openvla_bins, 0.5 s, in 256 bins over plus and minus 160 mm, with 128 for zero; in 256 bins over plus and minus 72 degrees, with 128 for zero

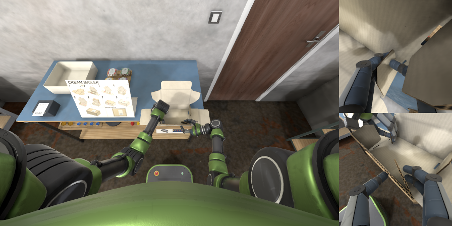R 108 86 923, -65 -22 73, 63 -69 36, 33, tips 0 -25 145, 12 24 147, -12 26 147. L -49 -4 992, 26 0 96, -87 43 24, 0, tips 0 -4 137, 12 -16 148, -12 -13 148. Base. Head 0 62. Camera 1696, 0 -47 -88

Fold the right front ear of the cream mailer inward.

127 128 128 128 128 128 63 128 128 128 128 128 128 128 126 127 128 128 128 128 128 128 0 128 128 128 128 128 128 128 128 128 128 128 128 128 128
